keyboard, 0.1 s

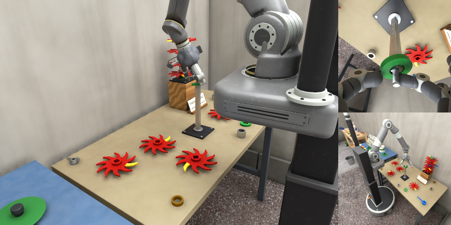R 121 341 1100, 37 92 11, -22 -3 98, 24, tips 0 -31 156, 30 100 175, 0 16 154, -30 95 176. Base. Camera 601, -2 41 91, 100 6 0

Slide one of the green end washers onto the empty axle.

> f6 l1 x15
